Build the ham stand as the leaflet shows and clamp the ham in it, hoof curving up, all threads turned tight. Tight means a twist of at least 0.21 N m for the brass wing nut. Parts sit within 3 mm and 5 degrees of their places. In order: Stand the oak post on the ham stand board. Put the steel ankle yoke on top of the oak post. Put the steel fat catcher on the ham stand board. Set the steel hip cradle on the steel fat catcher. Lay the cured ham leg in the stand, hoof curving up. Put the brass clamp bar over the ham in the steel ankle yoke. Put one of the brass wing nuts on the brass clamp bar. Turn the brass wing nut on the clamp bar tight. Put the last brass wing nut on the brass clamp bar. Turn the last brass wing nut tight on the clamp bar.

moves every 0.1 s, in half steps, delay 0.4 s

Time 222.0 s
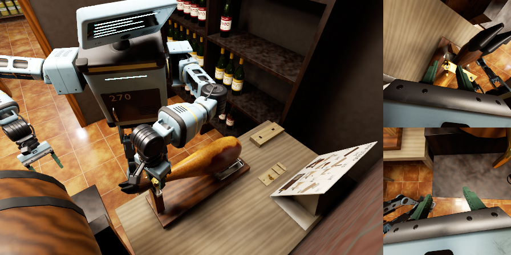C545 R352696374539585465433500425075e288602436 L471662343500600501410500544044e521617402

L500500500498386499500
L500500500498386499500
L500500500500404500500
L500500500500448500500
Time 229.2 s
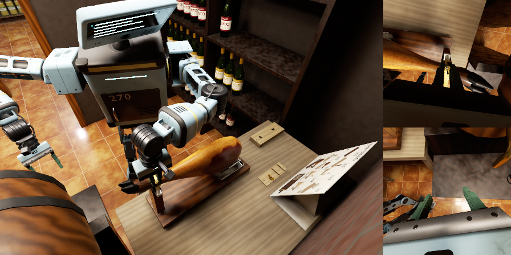C545 R352696374539585465433500425075e288602436 L471663343500600499405500469013e521617402

hold
L502500501502504501500
L502500501502526501500
L500500503501546498500
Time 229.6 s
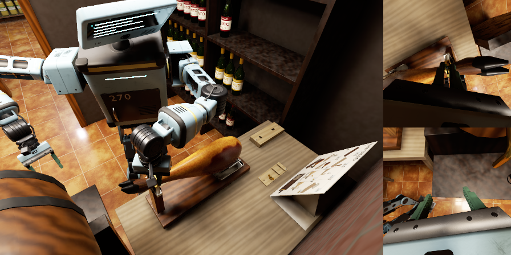C545 R352696374539585465433500425075e288602436 L471663343500600500400500510013e521617402

L500500503501536498500
hold
hold
hold
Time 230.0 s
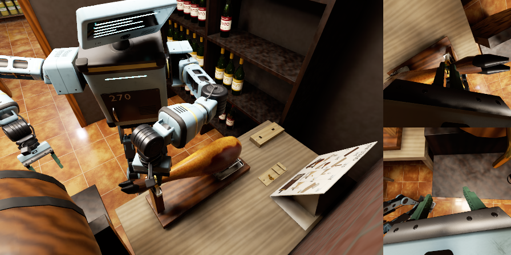C545 R352696374539585465433500425075e288602436 L471663343499600500403500523013e521617402

L502500501503526500500
L502500501503548500500
L500500503501536498500
L500500503500514500500
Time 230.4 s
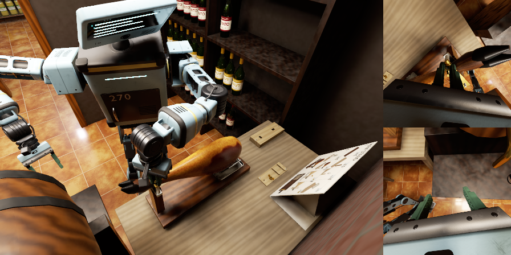C545 R352696374539585465433500425075e288602436 L471663343500600500406500533013e521617402

hold
hold
L502500501501526498500
L500500500501550498500
